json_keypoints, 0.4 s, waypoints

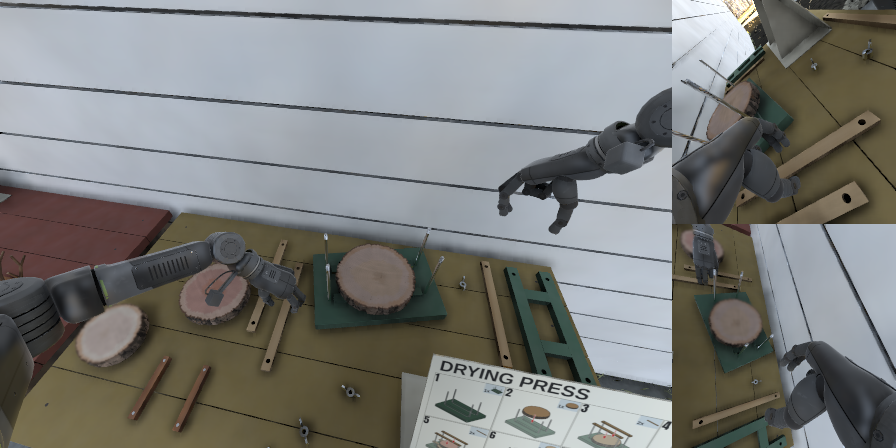R 399 -371 337, -17 -12 -98, 80 56 -21, 66, tips 15 6 124, 24 87 125, 6 87 125, -10 40 66, -21 39 60. L 391 122 43, 0 0 -100, 20 98 1, 46, tips 15 -16 124, 24 -78 126, 6 -77 125, -10 -40 66, -21 -39 60. Base. Camera 71 -4 684, 68 -2 -73, -4 -100 0
{"right": {"points": [419.4, -357.2, 454.5, 364.4, -395.2, 345.9, 433.5, -347.0, 328.2], "thumb": [15.2, 6.0, 124.3], "index": [23.7, 86.9, 125.0], "middle": [6.2, 87.4, 124.8], "ring": [-9.9, 39.9, 66.2], "little": [-21.4, 39.1, 59.6]}, "left": {"points": [390.4, 121.4, 162.7, 397.6, 154.5, 42.9, 384.0, 89.5, 42.5], "thumb": [15.4, -16.1, 124.3], "index": [23.8, -77.6, 125.6], "middle": [5.8, -77.2, 125.2], "ring": [-9.9, -40.2, 66.1], "little": [-21.4, -39.2, 59.7]}, "base": [0.0, 0.0, 0.000]}

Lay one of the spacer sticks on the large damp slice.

{"right": {"points": [419.5, -357.3, 454.4, 364.4, -395.2, 345.9, 433.6, -347.0, 328.1], "thumb": [15.3, 6.6, 124.3], "middle": [6.1, 87.6, 124.9], "ring": [-9.9, 40.0, 66.9], "little": [-21.1, 39.1, 59.0]}, "left": {"points": [391.1, 121.9, 137.8, 395.9, 141.9, 17.8, 387.5, 101.1, 17.8], "thumb": [15.4, -26.9, 124.3], "index": [23.8, -63.3, 125.6], "middle": [5.8, -64.0, 125.3], "ring": [-10.7, -40.3, 66.2], "little": [-20.8, -39.2, 60.0]}, "base": [0.0, -0.2, 0.000]}
